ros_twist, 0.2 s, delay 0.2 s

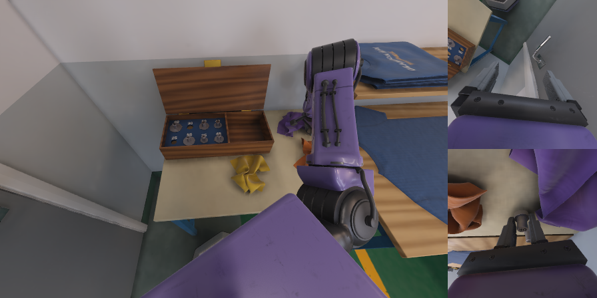R 341 -713 23, -8 -40 -91, 98 -20 0, 29. L 471 351 491, 0 0 -100, 0 100 0, 94. Base. Head -31 54. Camera 113 -38 615, 50 -30 -81, -52 -85 0

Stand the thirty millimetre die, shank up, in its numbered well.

right_twist: {linear: {x: 0.007, y: 0.041, z: 0.057}, angular: {x: 0.00, y: 0.00, z: 0.00}}
right_gripper: {position: 0.001}
left_twist: {linear: {x: 0.000, y: 0.000, z: 0.000}, angular: {x: 0.00, y: 0.00, z: 0.00}}
left_gripper: {position: 0.094}
cmd_vel: {linear: {x: 0.000, y: 0.000}, angular: {z: 0.00}}
head: {pan: 0.00, tilt: 0.00}
